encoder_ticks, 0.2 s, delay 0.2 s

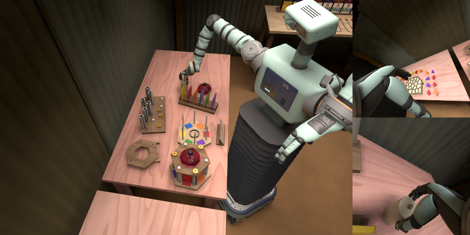R joints 56 100 -120 104 42 -51 159, 219 -633 945, 0 0 -100, 17 -98 0, 59, tips 13 3 105, 20 75 105, 5 75 105. L joints 120 86 -69 86 140 -121 71, 422 341 1529, 0 0 -100, -100 0 0, 81, tips 13 10 103, 18 -89 104, 3 -90 105. Torso joints 412. Base. Camera 791 481 1987, -27 -60 -76, -90 44 -3
2688,3186,678,3236,2529,1467,3853,59,13,3,105,20,75,105,5,75,105,3408,3027,1263,3031,3646,670,2856,81,13,10,103,18,-89,104,3,-90,105,412,0,0,2048

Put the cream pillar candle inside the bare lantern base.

2682,3179,678,3232,2522,1469,3862,46,13,9,105,20,66,105,5,68,105,3408,3027,1263,3031,3646,669,2856,81,13,10,103,18,-89,104,3,-90,105,412,0,0,2048
